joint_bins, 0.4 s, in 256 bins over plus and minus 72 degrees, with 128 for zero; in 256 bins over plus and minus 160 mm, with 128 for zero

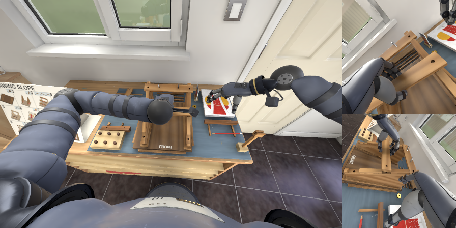R joints 79 64 -77 110 106 -53 -28, 495 -182 992, 5 13 -99, 37 92 14, 96, tips 15 -13 123, 24 106 124, 7 107 125, -10 41 67, -22 39 60. L joints 75 29 -86 130 27 -103 93, 471 53 956, 22 2 -98, -97 -4 -22, 35, tips 15 -23 124, 21 -72 125, 4 -73 125, -12 -73 122, -27 -70 109. Torso joints 673. Base. Head 6 52. Camera 125 8 1377, 61 6 -79, 11 -99 0

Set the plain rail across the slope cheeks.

128 128 128 128 128 128 128 255 128 128 128 128 128 128 128 128 128 128 128 128 128 128 128 126 129 126 123 124 133 127 53 128 128 128 128 128 128 128 128 128 128 128 128 128 128 128 128 128 128 128 128 128
